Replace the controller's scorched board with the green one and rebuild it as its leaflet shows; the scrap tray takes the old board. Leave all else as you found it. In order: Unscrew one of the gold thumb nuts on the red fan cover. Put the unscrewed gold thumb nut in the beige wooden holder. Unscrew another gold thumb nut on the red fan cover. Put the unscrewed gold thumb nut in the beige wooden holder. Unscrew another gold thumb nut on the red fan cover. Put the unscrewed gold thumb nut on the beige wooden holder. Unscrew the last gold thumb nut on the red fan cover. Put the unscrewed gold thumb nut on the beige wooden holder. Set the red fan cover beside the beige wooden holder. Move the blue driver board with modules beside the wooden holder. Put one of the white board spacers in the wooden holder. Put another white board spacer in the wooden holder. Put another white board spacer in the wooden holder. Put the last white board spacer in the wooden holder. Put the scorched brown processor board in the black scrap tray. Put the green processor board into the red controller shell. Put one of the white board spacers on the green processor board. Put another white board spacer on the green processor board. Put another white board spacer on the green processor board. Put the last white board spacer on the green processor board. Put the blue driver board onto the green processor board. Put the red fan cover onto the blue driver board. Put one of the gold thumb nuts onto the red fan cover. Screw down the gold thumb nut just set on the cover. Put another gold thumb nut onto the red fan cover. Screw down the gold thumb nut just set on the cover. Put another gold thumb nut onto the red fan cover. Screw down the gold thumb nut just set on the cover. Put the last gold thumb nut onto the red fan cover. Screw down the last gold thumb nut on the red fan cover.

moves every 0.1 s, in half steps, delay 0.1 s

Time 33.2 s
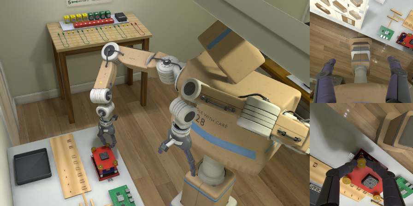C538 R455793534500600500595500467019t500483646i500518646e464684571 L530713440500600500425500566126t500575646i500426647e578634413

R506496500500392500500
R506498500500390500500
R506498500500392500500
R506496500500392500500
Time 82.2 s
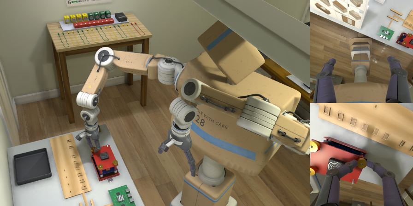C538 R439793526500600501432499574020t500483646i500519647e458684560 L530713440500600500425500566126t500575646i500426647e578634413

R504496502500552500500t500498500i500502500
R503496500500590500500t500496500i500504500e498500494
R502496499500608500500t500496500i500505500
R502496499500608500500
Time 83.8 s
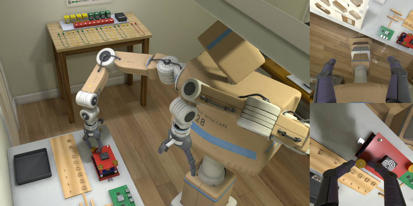C538 R439793526501600499573499431031t500476646i500524647e459687562 L530713440500600500425500566126t500575646i500426647e578634413

R503496500500610500500e499498498
R503496500500610500500
R503496500500608500500
R504498502500610500500
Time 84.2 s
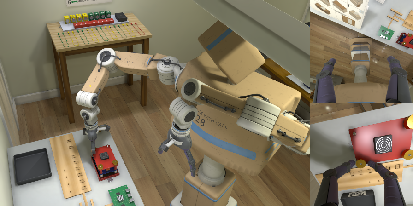C538 R439793526500600499499499400031t500476646i500524647e459687563 L530713440500600500425500566126t500575646i500426647e578634413

R503496500500610500500
R503496500500610500500
R503496500500610500500
R504496499500612500500
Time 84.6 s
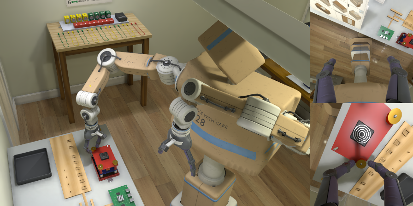C538 R439793526500600499425499434031t500476646i500524647e460688563 L530713440500600500425500566126t500575646i500426647e578634413

R504496499500608500500
R503498500500604500500e498500494
R503498500500562500500
R503496500500522500500
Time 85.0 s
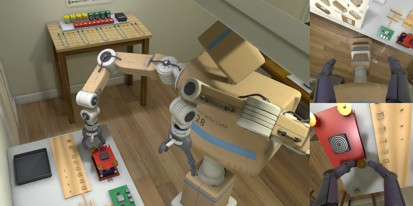C538 R439793526500600500400500496031t500476646i500524647e460688563 L530713440500600500425500566126t500575646i500426647e578634413

hold
hold
Rt500505500i500494500
hold
Rt500505500i500494500
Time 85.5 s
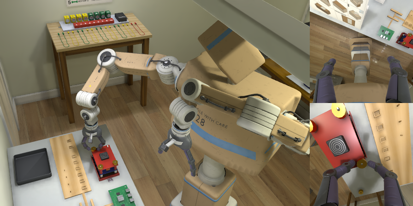C538 R439793526500600500400500498026t500479646i500521647e460688563 L530713440500600500425500566126t500575646i500426647e578634413

Rt500505500i500499500
Rt500502499i500496498
Rt500506498i500489496
Rt500509496i500483494
Rt500511496i500481493
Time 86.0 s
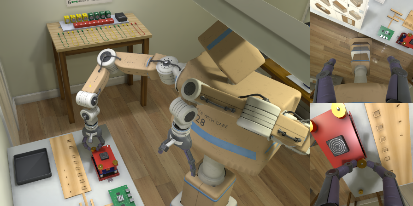C538 R439793526500600500400500498021t500482646i500519647e460689563 L530713440500600500425500566126t500575646i500426647e578634413

R504496499501492502500
R504496499501456502500
R503496500500418500500
R503494500499402498500
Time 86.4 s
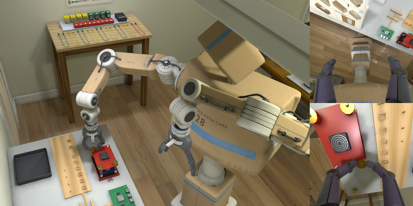C538 R439793526500600500406500466020t500482646i500519647e460688563 L530713440500600500425500566126t500575646i500426647e578634413

R503494500500400500500
R504496499498398501500
R504496499500398500500
R504494499500396500500
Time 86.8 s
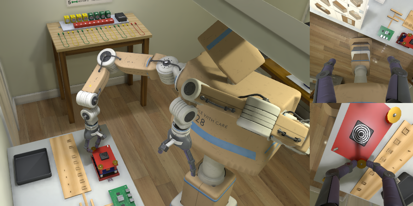C538 R439793526500600500456500410019t500482646i500518647e460688563 L530713440500600500425500566126t500575646i500426647e578634413

R504496499500396500500
R504496499500396500500e495494491
R504494499500396500500
R504494499500396500500i500484494
